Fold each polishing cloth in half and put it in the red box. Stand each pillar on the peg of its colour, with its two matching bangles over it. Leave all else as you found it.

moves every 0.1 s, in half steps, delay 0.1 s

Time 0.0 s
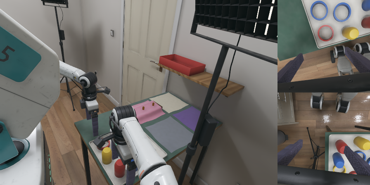C529 R494642345500600500452500588128e520577275 L450644409500600500548500412128e378564429

hold
L501488506502498498500
L504472518507494493500
L507452531511492487500
L510434539513488485500
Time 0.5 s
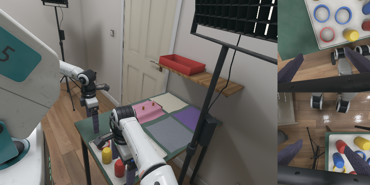C529 R494642345500600500452500588128e520577275 L450638413505600505551501414128e374564428

L512424545516486483500
L512424547516486483500
L512424547516488481500
L512422545516488481500
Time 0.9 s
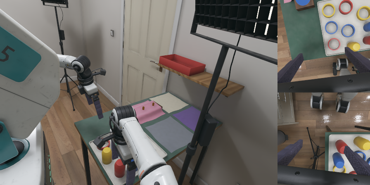C529 R494642345500600500452500588128e520577275 L453623422516598515559503419128e369564426

L512422545518486484500
L512422547518486484500
L512422547518486482500
L510422547516486481500
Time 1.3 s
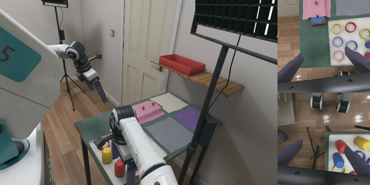C529 R494642345500600500452500588128e520577275 L455606432527592529567504426128e365562423

L510420547516486481500
L512420547518486482500
L512420547518486482500
L510420547518486482500
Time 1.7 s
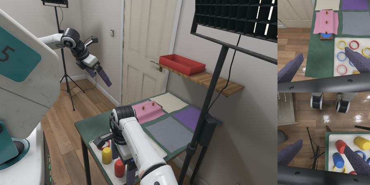C529 R494642345500600500452500588128e520577275 L458588442535583543575502434128e364559420

L508432541513488485500
L505450529511492489500
L504472516507496493500
L501488506
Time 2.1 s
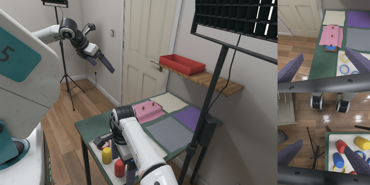C529 R494642345500600500452500588128e520577275 L459575450539575553580500440128e364555417

hold
hold
L502500500502500500500
L512492501507502495500
L524480500511506491500
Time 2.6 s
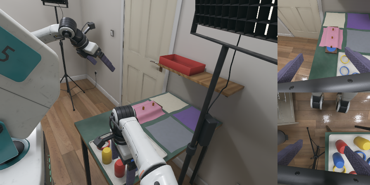C529 R494642345500600500452500588128e520577275 L459574450540574554580500440128e364555417

L536468499515508485500
L544462500522510480500
L548458500524512478500e499508508
L548456500524512478500e501508508
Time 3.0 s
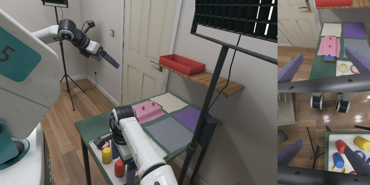C529 R494642345500600500452500588128e520577275 L467568450550563560577499436128e364555416

L548456499522512478500e503506506
L548456499522512478500
L548456499524512478500
L544458498522512480500
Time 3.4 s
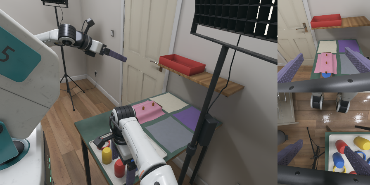C529 R494642345500600500452500588128e520577275 L479557450566540564570499429128e365556418

L534466497518510484500
L524476498513506489500
L512488499507504495500
hold
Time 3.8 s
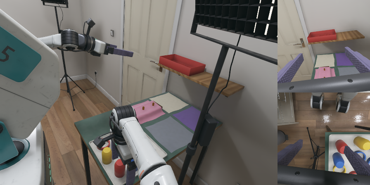C529 R494642345500600500452500588128e520577275 L485551450573526564566501425128e365556419

L500500500500500498500
hold
L500500500
hold
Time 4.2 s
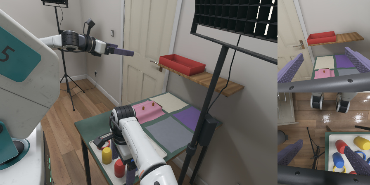C529 R494642345500600500452500588128e520577275 L486550449574524563565500424128e365556419

L500500500498500500500
L502504496494502497500
L503508490490504495500
L503512486483506492500e492508503
L506516480477510490500e488510503
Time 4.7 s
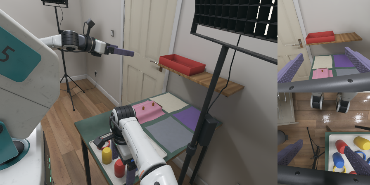C529 R494642345500600500452500588128e520577275 L486551449575525561564496423128e365557420

L508518475471512485500e486514505
L509518467463514483500e484516504
L510514459458514480500e482518504
L510508453452516477500e481522506
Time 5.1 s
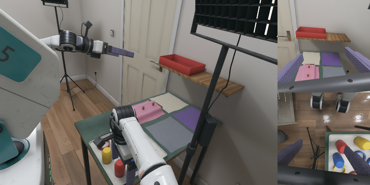C529 R494642345500600500452500588128e520577275 L488555443582529549556472422128e362560420

L509504447444518475500e479526508
L506494440438520472500e479530510
L504482436433522470500e479532512
L500470436425522467500e479536512
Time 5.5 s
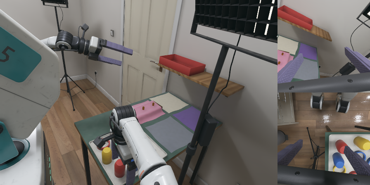C529 R494642345500600500452500588128e520577274 L490555431593527525537433436128e358565422

L494454435419524464500e481540512
L487440441415526462500e483544514
L478426452409526461500e485544515
L469416467403528463500e489546515
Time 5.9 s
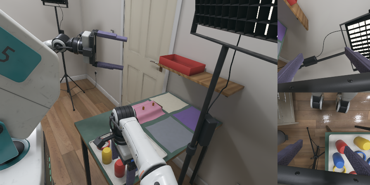C529 R494642345500600500452500588128e520577274 L488546418600507496506401485128e353573424

L461408484399530462500e492550517
L455406506395530462500e498552520
L449412527391532464500e502554520
L447422549389534465500
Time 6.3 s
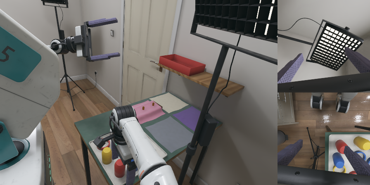C529 R494642345500600500452500588128e520577274 L480526414594470484484421559128e351583428

L451440572387536467500
L460462589384536469500e514554521
L473490598384536473500
L490520602383538479500
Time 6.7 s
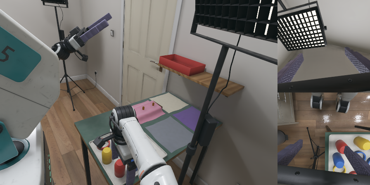C529 R494642345500600500452500588128e520577274 L469513429580440502497499600128e353594431

L505548595385538483500
L522574582387536487500e532542519
L541598560388536494500e540542522
Re500500500 L555618537391534502500e541534518
